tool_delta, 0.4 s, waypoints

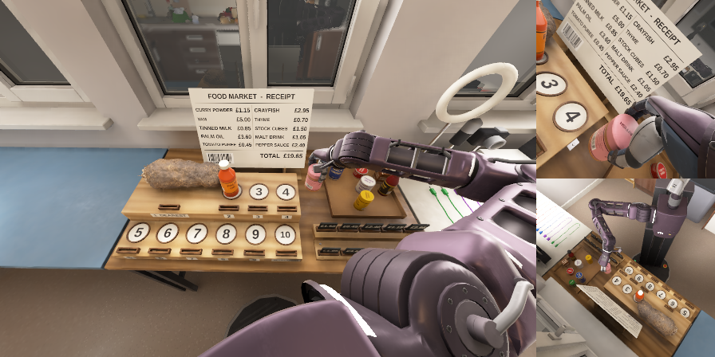R 154 431 377, 1 100 0, -23 0 97, 47, tips 12 10 104, 20 70 105, 5 70 105, -8 35 47, -18 35 43. Base. Head -28 51. Camera 638, 0 77 63, 100 0 0

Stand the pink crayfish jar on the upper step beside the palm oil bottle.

R645542504500501479485t501524495i499487498m500487497r500499500l500500500 B500500500 E500500
